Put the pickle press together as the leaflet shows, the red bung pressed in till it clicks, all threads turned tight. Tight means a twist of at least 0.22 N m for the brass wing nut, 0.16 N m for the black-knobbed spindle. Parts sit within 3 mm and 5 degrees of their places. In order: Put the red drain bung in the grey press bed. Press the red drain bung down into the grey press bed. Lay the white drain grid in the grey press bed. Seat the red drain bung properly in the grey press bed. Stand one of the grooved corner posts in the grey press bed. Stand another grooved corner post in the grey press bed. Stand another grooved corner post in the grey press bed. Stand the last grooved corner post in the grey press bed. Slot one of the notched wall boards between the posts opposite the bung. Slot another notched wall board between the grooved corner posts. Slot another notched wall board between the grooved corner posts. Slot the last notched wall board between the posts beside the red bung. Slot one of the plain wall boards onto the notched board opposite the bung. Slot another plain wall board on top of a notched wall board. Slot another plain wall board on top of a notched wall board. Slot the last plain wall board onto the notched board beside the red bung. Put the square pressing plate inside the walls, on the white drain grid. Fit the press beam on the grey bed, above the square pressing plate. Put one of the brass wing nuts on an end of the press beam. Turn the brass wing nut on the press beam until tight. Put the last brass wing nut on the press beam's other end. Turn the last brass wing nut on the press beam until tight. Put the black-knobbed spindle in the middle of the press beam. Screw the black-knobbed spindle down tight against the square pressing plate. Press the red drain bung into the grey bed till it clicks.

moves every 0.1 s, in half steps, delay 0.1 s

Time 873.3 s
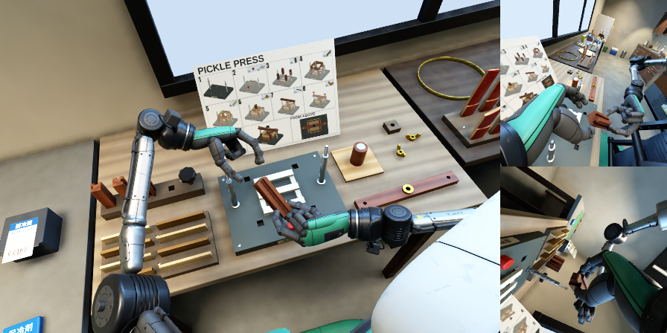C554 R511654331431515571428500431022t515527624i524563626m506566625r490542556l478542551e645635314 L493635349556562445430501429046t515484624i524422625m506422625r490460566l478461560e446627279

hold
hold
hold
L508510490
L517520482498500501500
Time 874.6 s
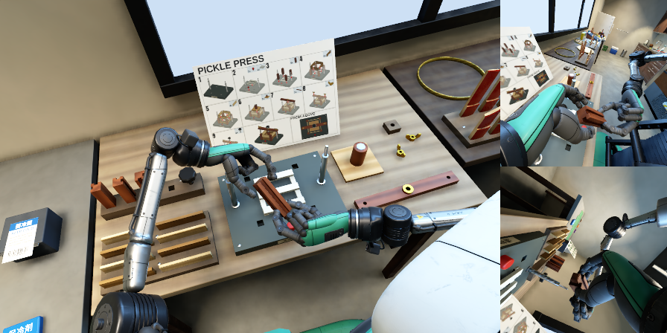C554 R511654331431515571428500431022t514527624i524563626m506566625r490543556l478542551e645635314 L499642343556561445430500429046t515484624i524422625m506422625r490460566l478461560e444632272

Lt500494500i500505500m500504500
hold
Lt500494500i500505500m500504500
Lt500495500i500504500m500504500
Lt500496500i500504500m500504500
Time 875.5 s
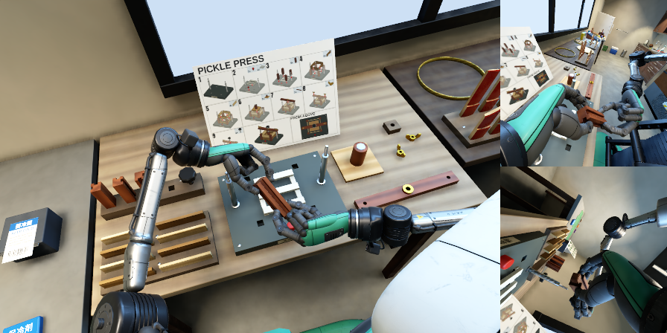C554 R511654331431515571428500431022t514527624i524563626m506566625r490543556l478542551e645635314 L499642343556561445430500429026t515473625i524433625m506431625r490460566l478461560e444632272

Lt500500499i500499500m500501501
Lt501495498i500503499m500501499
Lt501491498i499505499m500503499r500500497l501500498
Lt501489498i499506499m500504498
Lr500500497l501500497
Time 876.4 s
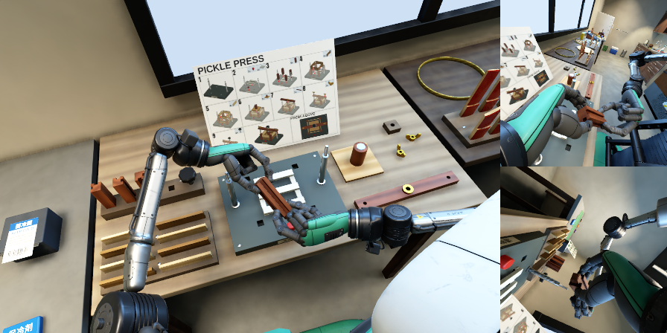C554 R511654331431515571428500431022t514527624i524563626m506566625r490543556l478542551e645635314 L499642343556561445430500429022t515471624i523434625m506433625r490460560l479461555e444632272

Lr500499497l500500498
Rt501508498i499496499m500496499
Rt501500500i500499500m500499500 Ll500499498
Rt500499500i500501500m500501500 Lr499499498l500499498
Rt500499500i500502500m500502500
Rt500499500i500503500m500503500
Rt500498500i500503500m500503500 Li500505499r500498499l500499499
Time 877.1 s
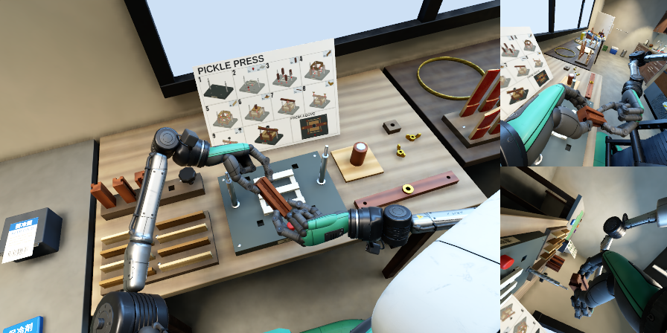C554 R511654331431515571428500431026t514525625i524565626m506567626r490543556l478542551e645635314 L499642343556561445430500429022t515471624i523434625m506433625r490458556l478459552e444632272

Rt500493500i500510500m500508500r500499504l500499501
Rt500493500i500510500l501498505
Rt501496500r500498507l500499504
Rl500499502
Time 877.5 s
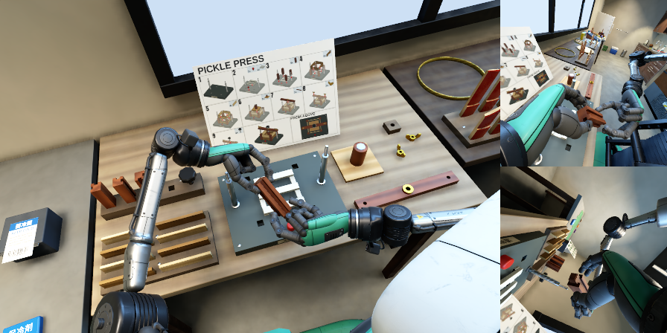C554 R511654331431515571428500431042t514518625i524575626m506575626r490542559l479540554e645635314 L499642343556561445430500429022t515471624i524434625m506433625r490457555l478458551e444632272

Rr500501503l500500502
Rr500500502
Rr500500502
Rl500500502
R507498493r500499501
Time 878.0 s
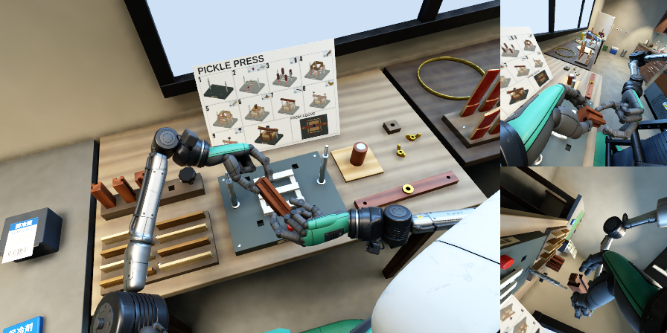C554 R511654331431515571428500431043t515518625i524576626m506576626r490541564l478540557e645635314 L499642343556561445430500429022t515471624i524434625m506433625r490457555l478458551e444632272

R521496480r500499501
R531492467l501500501
R539490457
R546488464499502498500
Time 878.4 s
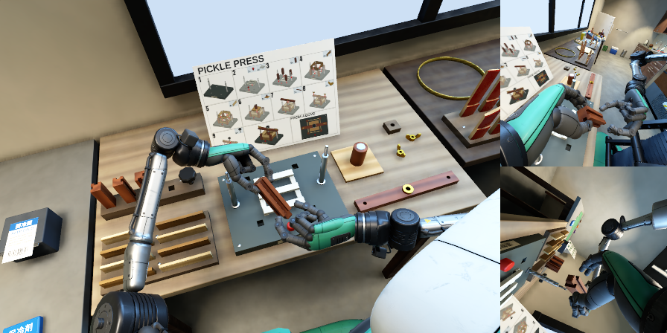C554 R515653328431515571428500431043t515518625i524576626m506576626r490540566l478540559e648635312 L499642343556561445430500429022t515471624i524434625m506433625r490457555l478458551e444632272

R555488483494504494500l500499501
R559484515487506487500
R558484551480508482500
R553484578475510478500e530400519 L500500500
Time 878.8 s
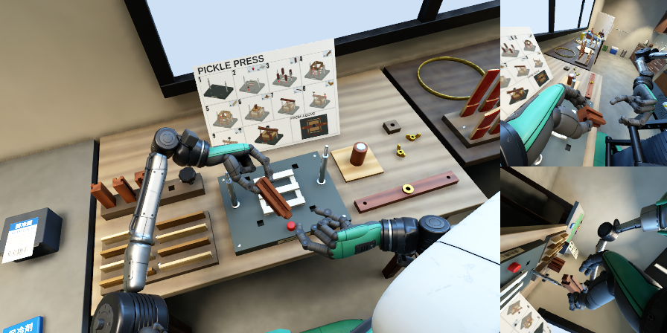C554 R526651324434521572426500432043t515518625i524576626m506576626r490540566l479539560e658627308 L499642343556561445430500429022t515471624i524434625m506433625r490457555l478458551e444632272

R549486576476510480500e521412511
R544488564477510481500e516420507
R545490557477510481500e508426505
R544488555477510481500
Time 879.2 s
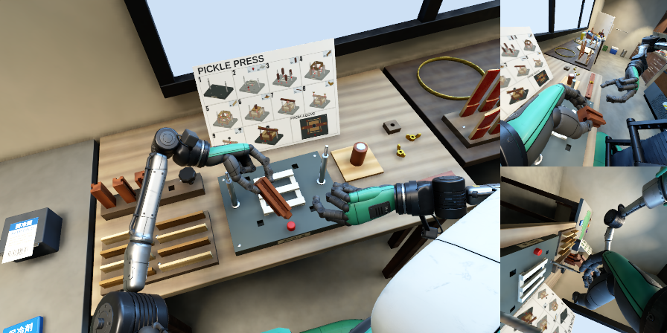C554 R537649339443542571422500438043t515518625i524576626m506576626r490540566l478539560e663608310 L499642343556561445430500429022t515471624i524434625m506433625r490457555l478458551e444632272

R547490553476510484500
R549490552476512484500
R548490551476510484500e505482490
R560492555469512479500e508492490
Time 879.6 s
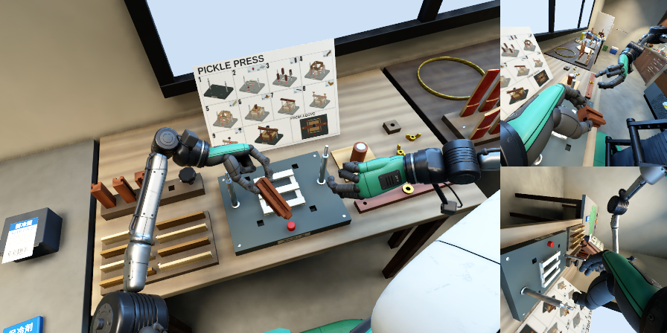C554 R547647350454559567417499444043t515518625i524576626m506576626r490540566l478539560e665595310 L499642343556561445430500429022t515471624i524434625m506433625r490457555l478458551e444632272

R582494569459516476500
R599494580450520472500
R607492582445520473500
R610496576444520474500
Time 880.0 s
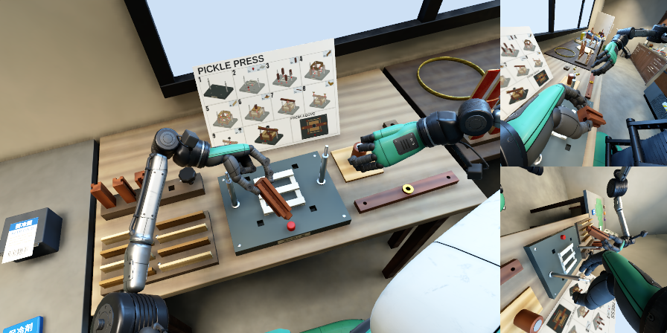C554 R563647363472581551412499453043t515518625i524576626m506576626r490540566l478539560e666593308 L499642343556562445430500429022t515471624i524434625m506433625r490457555l478458551e444632272

R611500570445522475500e476486529
R603502564449520478500e468482536
R587502554455518481500
R567504541466512486500
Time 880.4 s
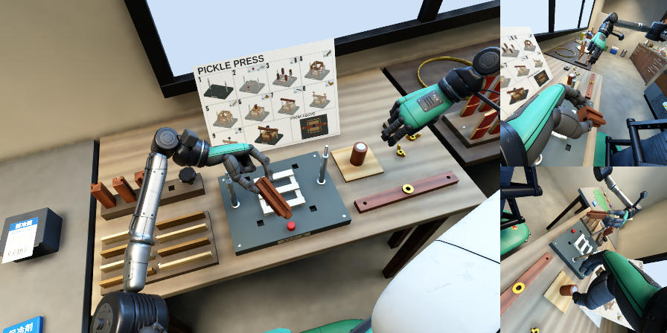C554 R586648377492598519406498466043t515518625i524576626m506576626r490540566l478539560e661591313 L499642343556562445430500429022t515471624i524434625m506433625r490457555l478458551e444632272

R546504528476510491500
R527502516487506494500
hold
hold
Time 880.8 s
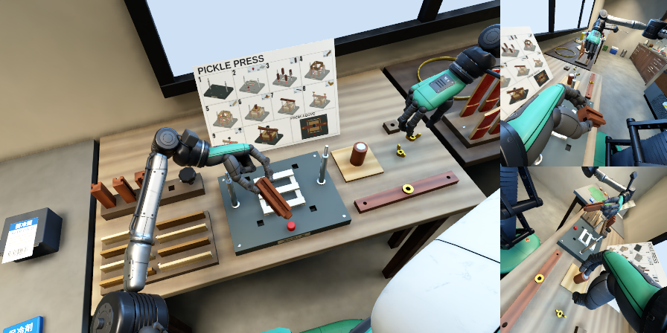C554 R597648382498600500404499473043t515518625i524576626m506576626r490540566l478539560e656591319 L499642343556561445430500429022t515471624i524434625m506433625r490457555l478458551e444632272

R499500498499500498500
hold
hold
L509502515506506506500
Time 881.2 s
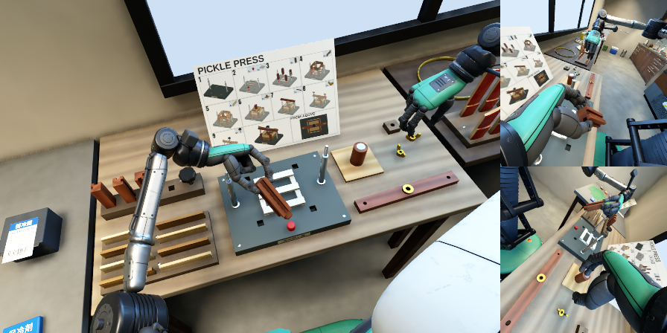C554 R597648382500600499404499473043t515518625i524576626m506576626r490540566l478539560e655590319 L499642343556561445430500429022t515471624i524434625m506433625r490457555l478458551e444632272

L520506532512512512500
L535510556523520521500
L546516575531526528500
L559522595543532535500
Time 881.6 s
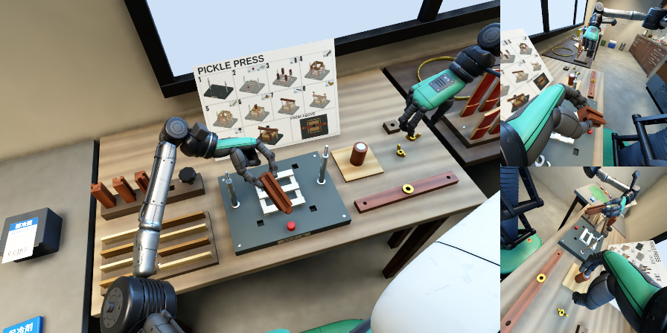C554 R597648382500600500404500473043t515518625i524576626m506576626r490540566l478539560e655590319 L502644349547570446424500435022t515471624i524434625m506433625r490457555l478458551e449630280

L569526608551538537500
L572528613558542537500
L568532611559540532500
L555538593552534524500
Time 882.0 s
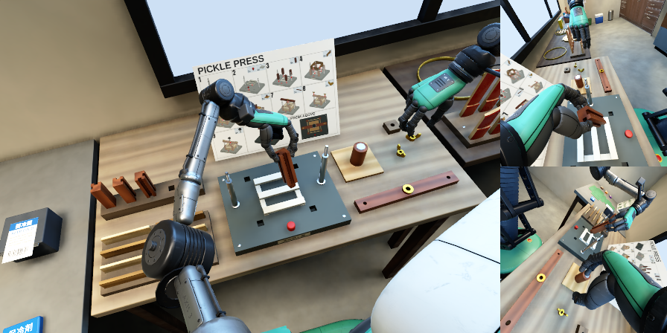C554 R597648382500600500404500473043t515518625i524576626m506576626r490540566l478539560e655590319 L515650371515593465410498456022t515471624i524434625m506433625r490457555l478458551e466621300

L541544571543526516500
L522546540527516509500
L509542518514506503500
L500526504
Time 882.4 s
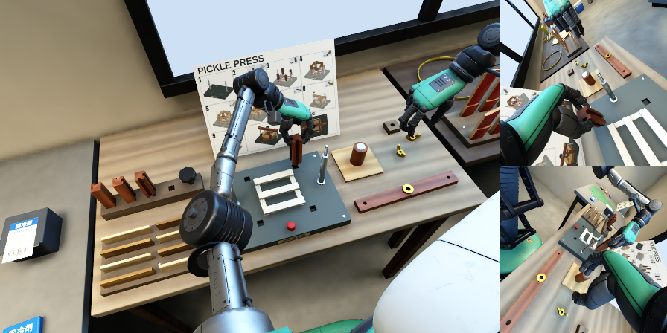C554 R598648382500600500404500473043t515518625i524576626m506576626r490540566l478539560e655590319 L523659387499600492404497474022t515471624i524434625m506433625r490457555l478458551e481616307

L500510500
hold
hold
hold
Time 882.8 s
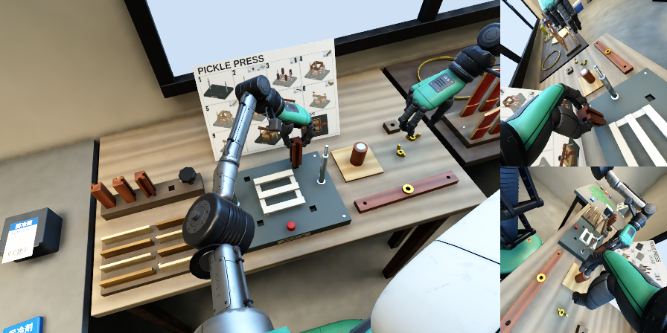C554 R597648382500600500404500473043t515518625i524576626m506576626r490540566l478539560e655590319 L523662388499600494403497474022t515471624i524434625m506433625r490457555l478458551e481618306

L500502500504500502500
L499506498507500503500
L499510498
L499514498
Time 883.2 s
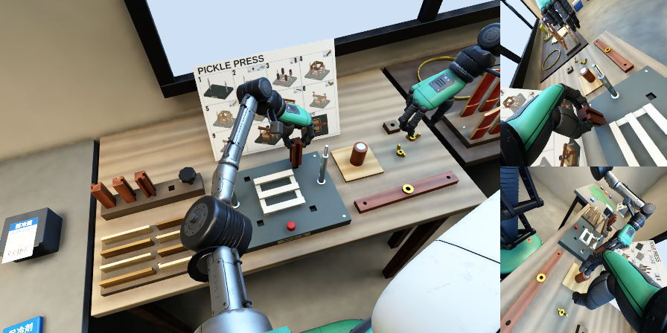C554 R598648382500600499404500473043t515518625i524576626m506576626r490540566l478539560e655590319 L523663388497600497404497474022t515471624i524434625m506433625r490457555l478458551e480619306

L500518500
L500520500
L501518502
L500516500
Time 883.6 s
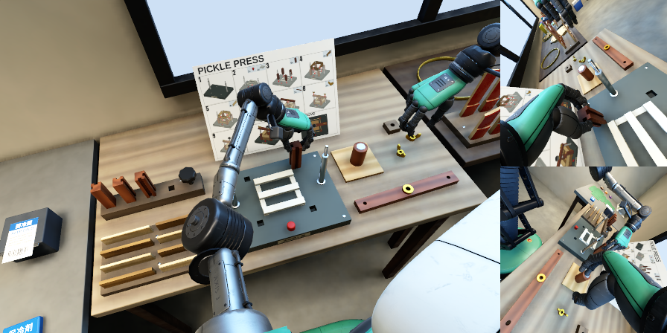C554 R598648382500600499404500473043t515518625i524576626m506576626r490540566l478539560e655590319 L523667388498600497404497474022t515471624i524434625m506433625r490457555l478458551e480620305

L500510500
hold
hold
hold
L500502500t501493498i499504499m500503499
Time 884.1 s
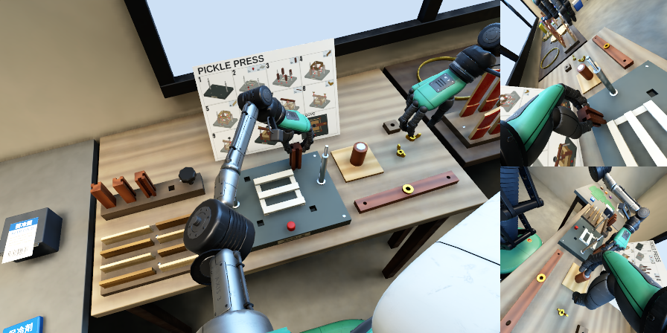C554 R598648382500600500404500473043t515518625i524576626m506576626r490540566l478539560e655590319 L523669388498600497404497474022t515471624i524434625m506434624r490457555l478458551e481621305

L500500500t500497500i500501500m500501500
L500498500t500501500i500499500m500499500
L499494498t500501500i500498500
L500482500t500502500i500498500m500498500e490488499
L497466499500498500500t500502500i500498500m500497500
L483446496500492500500t500507500i500495500m500494500r500501501l500501501
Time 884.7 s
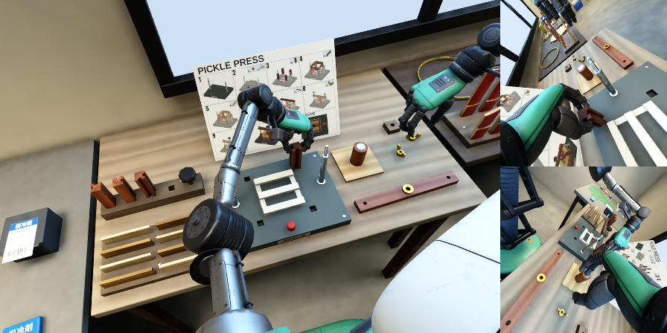C554 R598649382500600499404500473043t515518625i524576626m506576626r490540566l478539560e655591319 L523667388498600497404497474026t515473625i524432625m507432625r490457555l478458551e480620305

L464438492500484500500t500508500i500494500m500494500r500503503
L426450487502470499500m500497500r500501505l501502505
L392472482501458497500r500501504l501501504
L370488476501448497500r500501506
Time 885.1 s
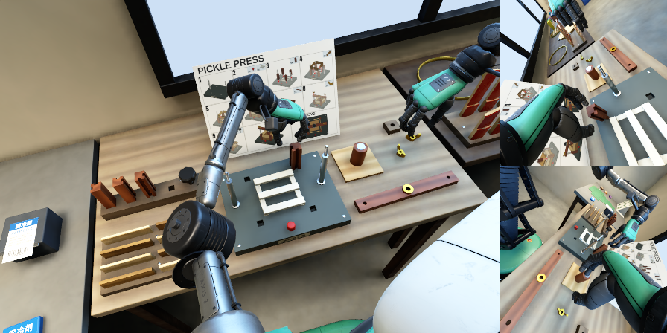C554 R598648382500600499404499473043t515518625i524576626m506576626r490540566l478539560e655590319 L516656387498600498407497463040t515481625i524426625m507426625r490459558l478460553e470619302

L365490475500446500500l500500502
L365490475500446500500m500499501r500500504e416502429
L368490476500446500500r500500502l500500502e428494432
L368490476500446500500
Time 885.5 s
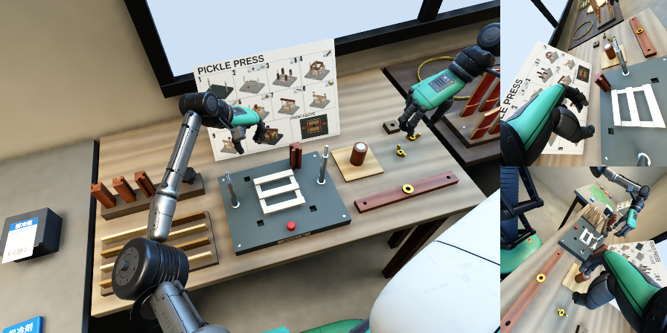C554 R597648382500600499404500473043t515518625i524576626m506576626r490540566l478539560e655591319 L489654382499600498428498431041t515482625i524426625m507425625r490460564l478461557e451622288

L366490477500446500500r500500501l501500502
R500500500 L365492475502444499500
L365494475503444501500
L367496474501446502500l500500501
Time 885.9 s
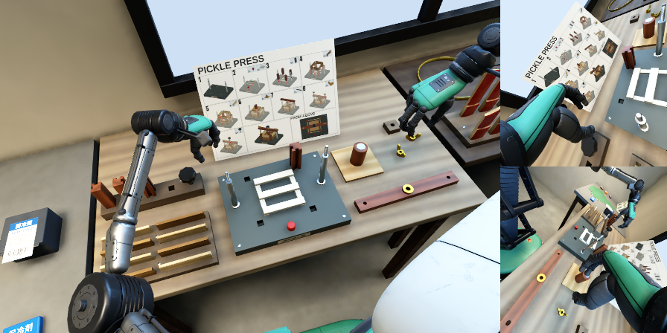C554 R598648382500600499404500473043t515518625i524576626m506576626r490540566l478539560e655590319 L461652377501600498460499408041t515482625i524426625m507425626r490460566l479461559e440620275

L368496476501446502500
L369498478501446502500e478482464
L374502479501448502500e483482473
L394512481501456502500
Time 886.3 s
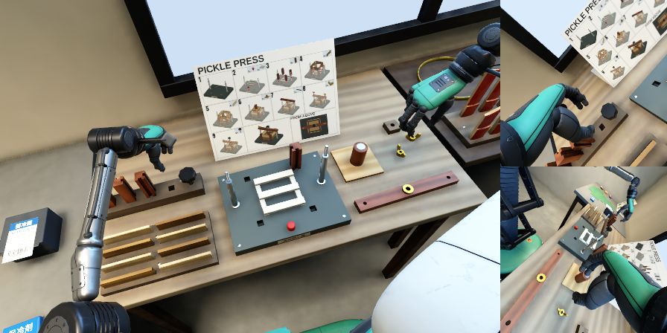C554 R598648382500600500404500473043t515518625i524576626m506576626r490540566l478539560e655590319 L433652373501600500498500400041t515482625i524426625m507425626r490460566l479461560e434618265

L420528484501468502500
L454536491500482500500
L482536497498492501500
L497524499
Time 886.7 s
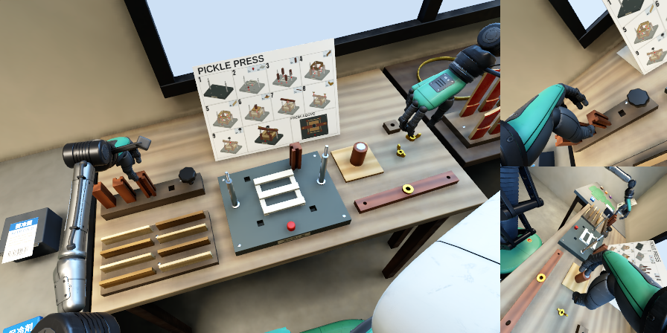C554 R597648382500600500404500473043t515518625i524576626m506576626r490540566l478539560e655590319 L416657369501600500523500403041t515482625i524426625m507425626r490460566l479461560e433617262

hold
hold
hold
hold
L502516503
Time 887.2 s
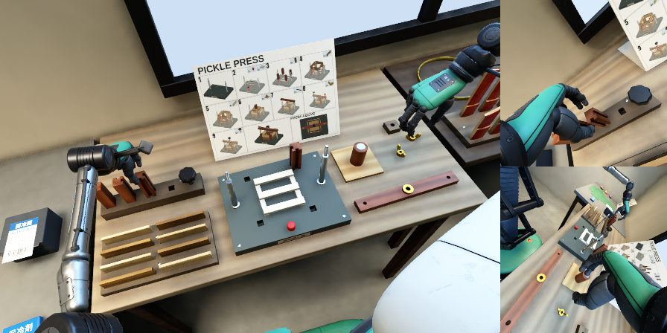C554 R598648382500600500404500473043t515518625i524576626m506576626r490540566l478539560e655590319 L415660369501600499524499403041t515482625i524426625m507425626r490460566l479461560e433618262

L502532503
L504538502
L500530500
L500518500
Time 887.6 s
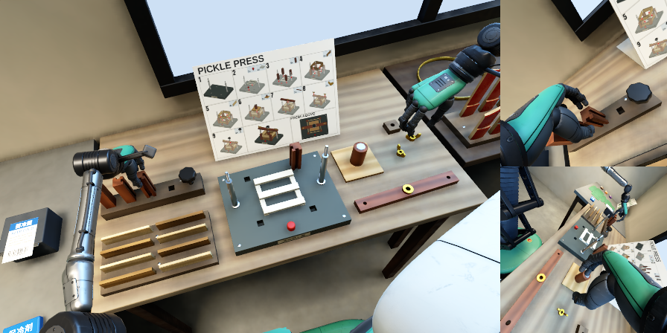C554 R598648382500600499404500473043t515518625i524576626m506576626r490540566l478539560e655590319 L416665370501600499524499403041t515482625i524426625m507425626r490460566l479461560e434620263

hold
hold
hold
Lt500494500i500505500m500506500
hold
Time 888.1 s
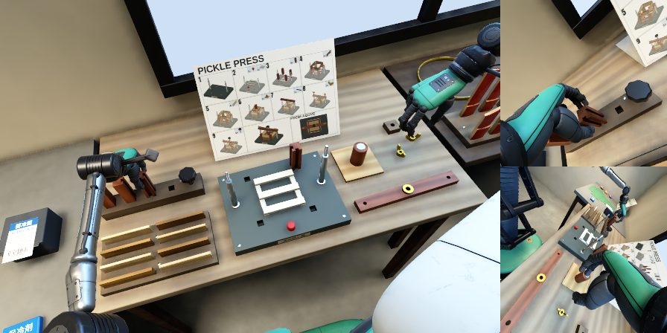C554 R598648382500600500404500473043t515518625i524576626m506576626r490540566l478539560e655590319 L416667370501600499524499403041t515481625i524426625m507425626r490460566l479461560e434620263

Lt500494500i500505500m500506500
Lt500495500i500505500m500506500
Lt500495500i500505500m500506500
Lt500495500i500505500m500506500
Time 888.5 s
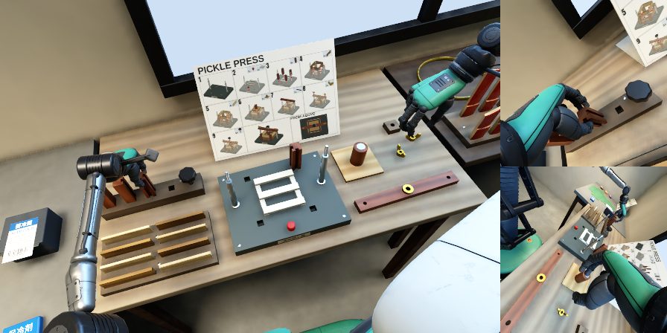C554 R598648382500600500404500473043t515518625i524576626m506576626r490540566l478539560e655590319 L416667370501600499524499403026t515474625i524433625m507433626r490460566l479461560e434620263

Lt500499499m500501499
Lt500494498i499502499m499503498r500500499
Lt501489497i499503499m499505498r500500497l500500498
Lt501487497l501500497
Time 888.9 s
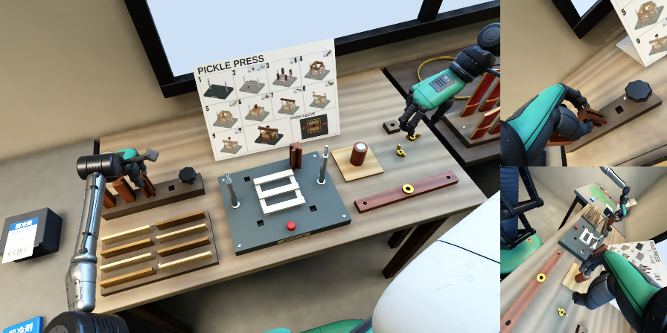C554 R598648382500600499404500473043t515518625i524576626m506576626r490540566l478539560e655590319 L416667370501600499524499403023t515473624i524435625m506435625r490460566l479461560e434620263

L502488499t501489497i499504499m500506498r500500497
L502468499i499505499r500500497l501499497
L513442502t501490498r500500497
L534418505r500500497l500500498
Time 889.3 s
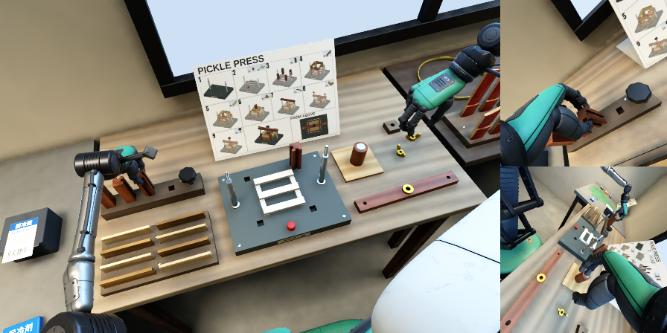C554 R597648382500600499404500473043t515518625i524576626m506576626r490540566l478539560e655590319 L416663370501600500524499403022t515472624i523435626m506435626r490460561l479460556e434620263

L566412508r500500497l500500498
L599424512e498482513
L625448517500500500500r500499498l500499498
L638472518
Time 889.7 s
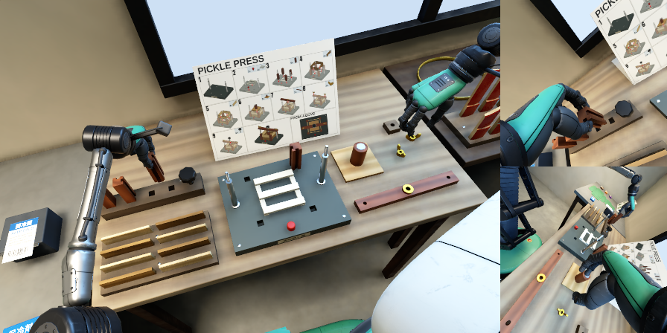C554 R597648382500600499404500473043t515518625i524576626m506576626r490540566l478539560e655590319 L431647372500600500524500403022t515472624i523435626m506435626r491460558l479460553e433616264

L643496518
L640514517t500490497r499499499l500499499
L640526517
L639532516e540522550
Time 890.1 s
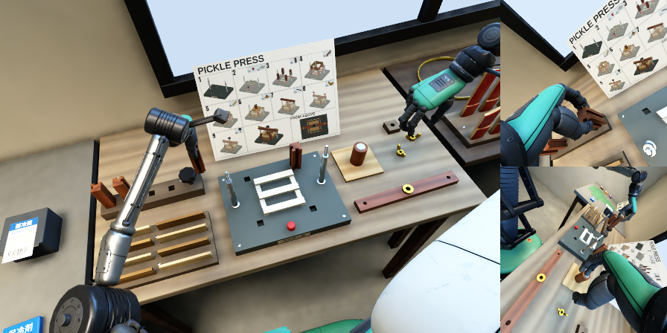C554 R598648382500600500404500473043t515518625i524576626m506576626r490540566l478539560e655591319 L460647375500600500524500403022t515472624i523435626m506435626r490459557l478458552e437619272

L626542514r500499499l500500499
L604552513500502500500
L571558508
L534550502
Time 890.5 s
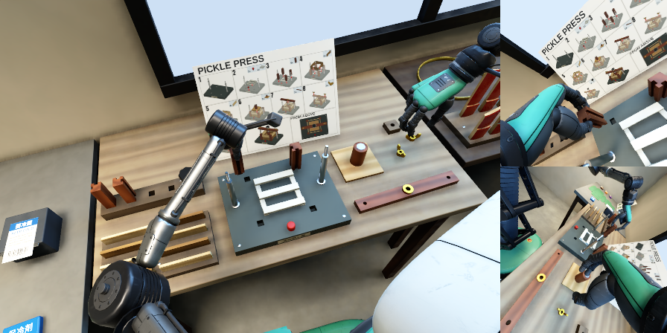C554 R598649382500600499404500473043t515518625i524576626m506576626r490540566l478539560e655590319 L485657378500600499523499403022t515472624i523435626m506435626r490458556l478458551e446624281

L509534499
hold
hold
L498498501
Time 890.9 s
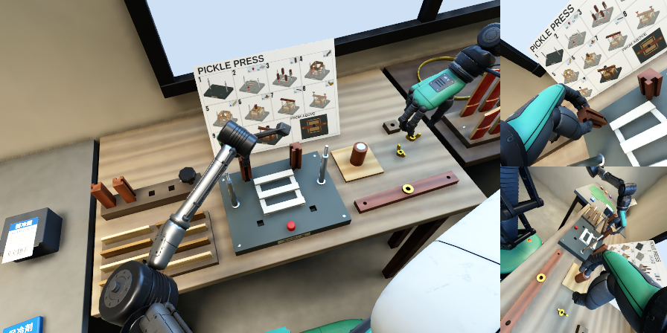C554 R597648382500600500404500473043t515518625i524576626m506576626r490540566l478539560e655590319 L487663378500600499523499403022t515472624i523435626m506435626r490458556l478458551e448627282

hold
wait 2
L498502504499500498500
L497504507498502497500
L499510506498502497500
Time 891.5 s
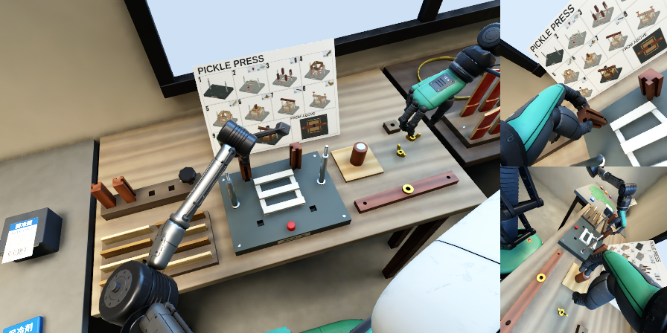C554 R598648382500600500404500473043t515518625i524576626m506576626r490540566l478539560e655590319 L487663379501600499523499403022t515472624i523435626m506435626r490458556l478458551e448627282

L501514502
L500518500
L500518500
L500520500
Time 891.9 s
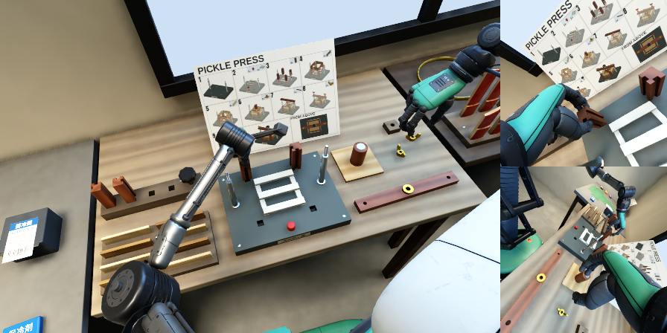C554 R598648382500600499404500473043t515518625i524576626m506576626r490540566l478539560e655590319 L487666380502600498522498403022t515472624i523435626m506435626r490458556l478458551e449628282

L500518500
L500510500
hold
hold
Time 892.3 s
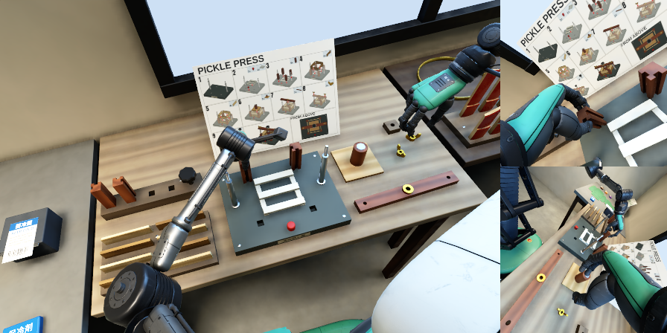C554 R598648382500600500404500473043t515518625i524576626m506576626r490540566l478539560e655590319 L487669380502600498522498403022t515472624i523435626m506435626r490458556l478458551e449629281

L500500500t500495499i500502499m500503499
L500498500t500499500i500500501m500501500
Lt500501500i500499500m500499500
L500494500t500501500i500498500m500498500
L500480500t500502500i500498500m500497500
L496462500t500502500i500497500m500497500
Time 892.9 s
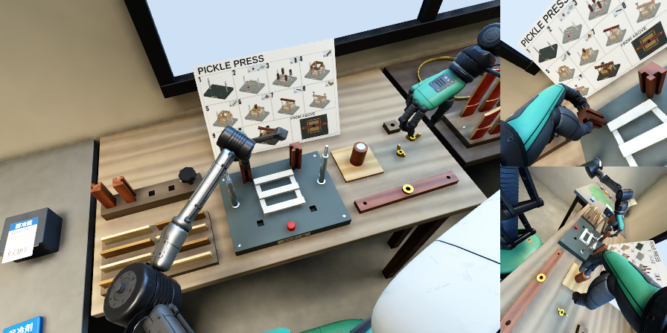C554 R598648382500600499404500473043t515518625i524576626m506576626r490540566l478539560e655590319 L487668379502600498522498403026t515474624i523433626m506433626r490458556l478458551e449629281

L479444496t500508500i500492500m500492500r500500503l500501503e484474501
L454438491t500507500r500501504e473468491
L415450484t500504500r500502507l501502506e461468470
L383472478l500501503
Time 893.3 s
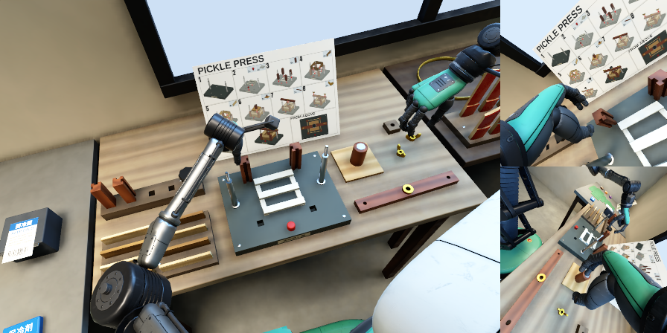C554 R598649382500600499404500473043t515518625i524576626m506576626r490540566l478539560e655591319 L481657379502600498522498403040t514481624i524426626m506426626r490459559l478459554e446625281

L363486476500498500500r500500503l500500503
L360490476r500500502l500500502
L363490476r500500502
L363488476501500502500r500500502l501500501
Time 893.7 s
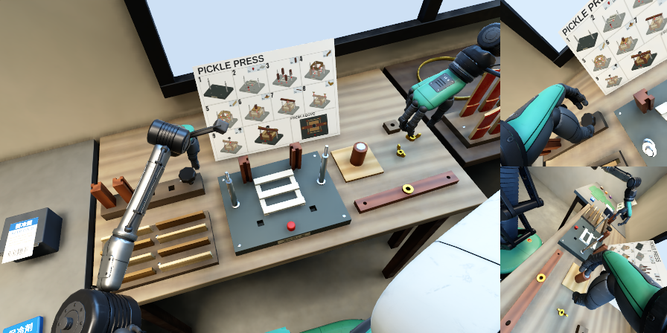C554 R597648382500600500404500473043t515518625i524576626m506576626r490540566l478539560e655590319 L453654374502600498523498403041t514481624i524425626m506425626r490460564l478460558e437621270

L363490476l501500501
L362490475r500500501
L362494475l500501501
L361494477501498502500
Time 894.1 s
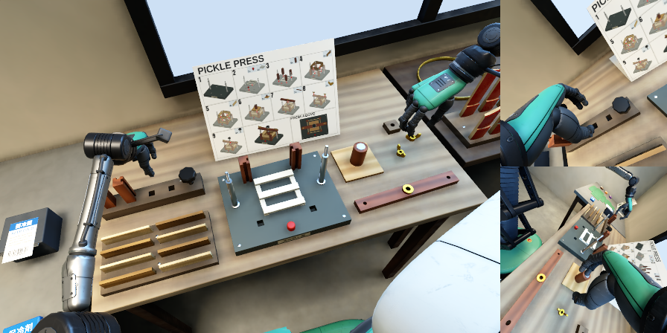C554 R598648382500600500404500473043t515518625i524576626m506576626r490540566l478539560e655590319 L424652369502600499523499403041t514481624i524425626m506425626r490460566l479460559e433617262

L363496476e497482502
L366500477e501480513
L381512479
L408528484501500502500
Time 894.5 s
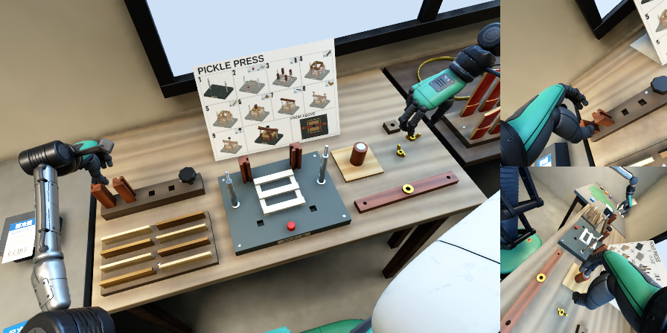C554 R598648382500600500404500473043t515518625i524576626m506576626r490540566l478539560e655590319 L396652364502600500524499403041t514481624i524425626m506425626r490460566l478461560e432613263

L447536490
L479536496
L496524500
hold
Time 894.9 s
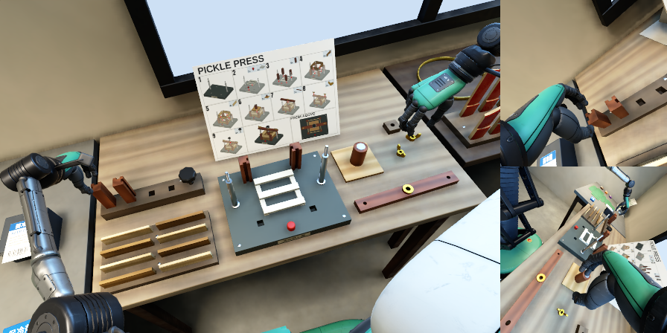C554 R597648382500600500404500473043t515518625i524576626m506576626r490540566l478539560e655590319 L386659363501600500523500403041t514481624i524425626m506425626r490460566l478461560e434614268

hold
hold
hold
L502518499
L502534499
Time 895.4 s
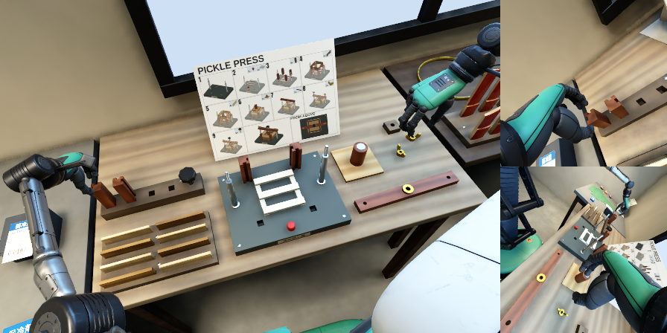C554 R598648382500600500404500473043t515518625i524576626m506576626r490540566l478539560e655590319 L387660363501600500523500403041t514481624i524425626m506425626r490460566l478461560e434614268

L502540499
L500530500
L500518500
hold
